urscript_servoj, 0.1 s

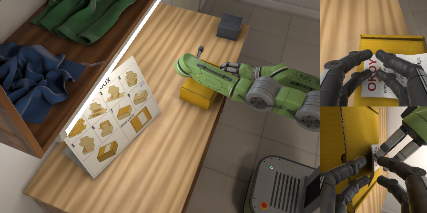R joints -23 -34 55 94 -9 -62 46, 581 -78 976, 92 2 -39, 39 -6 92, 15, tips 18 -18 146, 18 13 146, -18 13 146, -18 -16 147. L joints -11 68 1 23 79 -106 37, 679 -99 964, -8 -71 -70, -99 13 -1, 4, tips 18 10 147, 18 -10 146, -18 -10 146, -18 11 147. Torso joints 677. Base. Camera 488 885 1999, 22 -55 -81, -93 -38 0
servoj([-0.4036, -0.5877, 0.9582, 1.6364, -0.1605, -1.0772, 0.7983]) # right
rq_move(225) # right
set_thumb([0.018, -0.018, 0.146]) # right
set_index([0.018, 0.013, 0.146]) # right
set_middle([-0.018, 0.013, 0.146]) # right
set_ring([-0.018, -0.016, 0.147]) # right
servoj([-0.1909, 1.1825, 0.0117, 0.3976, 1.3790, -1.8587, 0.6380]) # left
rq_move(247) # left
set_thumb([0.018, 0.010, 0.147]) # left
set_index([0.018, -0.010, 0.146]) # left
set_middle([-0.018, -0.010, 0.146]) # left
set_ring([-0.018, 0.011, 0.147]) # left
set_torso([0.677])
set_base([0.000, 0.000, 0.0000])

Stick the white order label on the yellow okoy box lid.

servoj([-0.4165, -0.6020, 0.9637, 1.6488, -0.1661, -1.0961, 0.8156]) # right
rq_move(204) # right
set_thumb([0.018, -0.021, 0.146]) # right
set_index([0.018, 0.020, 0.147]) # right
set_middle([-0.018, 0.020, 0.146]) # right
set_ring([-0.018, -0.020, 0.146]) # right
servoj([-0.1902, 1.2351, -0.0626, 0.3617, 1.3563, -1.8135, 0.5791]) # left
rq_move(248) # left
set_index([0.018, -0.010, 0.147]) # left
set_middle([-0.018, -0.021, 0.150]) # left
set_ring([-0.018, 0.010, 0.148]) # left
set_base([0.000, 0.000, -0.0003])
